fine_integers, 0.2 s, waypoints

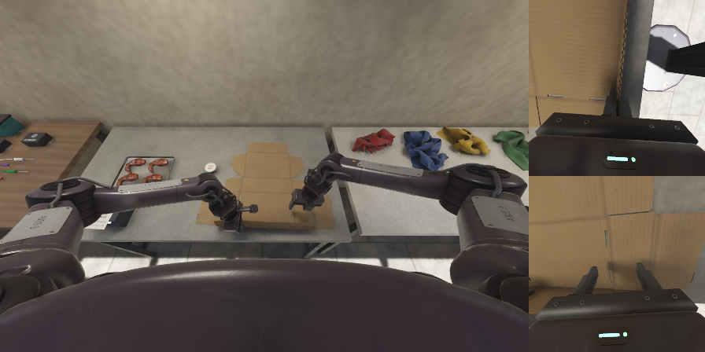R 414 -153 851, 1 13 -99, -2 -99 -13, 70. L 345 94 838, 0 -17 -98, -100 4 0, 3. Base. Head 0 57. Camera 123 -2 1555, 54 0 -84, 0 -100 0
41427,-15304,85079,-30104,380,-109,7000,34511,9432,83800,20846,-21762,1860,265,0,0,0,-15,10002

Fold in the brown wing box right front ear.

39607,-19825,85200,-29486,507,-91,3000,34696,9579,83155,20846,-21760,1844,0,5,6,-4,-41,9997
